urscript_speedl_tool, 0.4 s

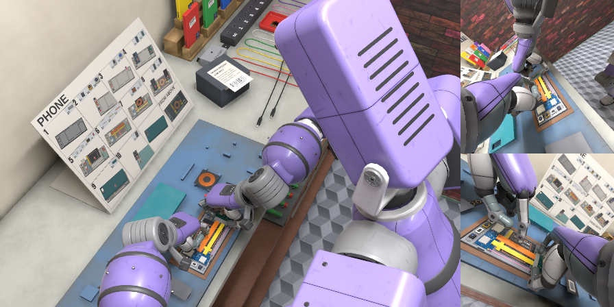R -23 1040 631, -1 100 -2, -85 0 52, 20, tips 17 22 107, 17 70 108, 7 44 63, -10 42 56. L -97 1009 536, -2 100 -3, -47 -4 -88, 0, tips 33 -78 94, 28 -110 122, 5 -40 64, -10 -38 59. Base. Camera 1057, 0 78 63, 100 0 0

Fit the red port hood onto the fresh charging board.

speedl(in_tool([-0.016, 0.024, -0.040, 0.00, 0.00, 0.00]), a=5) # right
rq_move(188) # right
set_thumb([-0.002, -0.004, -0.001]) # right
set_index([-0.002, 0.009, 0.000]) # right
set_middle([0.000, -0.003, 0.023]) # right
set_ring([0.000, -0.003, 0.019]) # right
speedl(in_tool([0.002, -0.018, -0.001, 0.00, 0.00, 0.00]), a=5) # left
rq_move(255) # left
set_thumb([0.000, 0.000, 0.000]) # left
set_index([0.000, 0.000, 0.000]) # left
set_middle([0.000, 0.000, 0.000]) # left
set_ring([0.000, 0.000, 0.000]) # left
set_base([0.000, 0.000, 0.000])
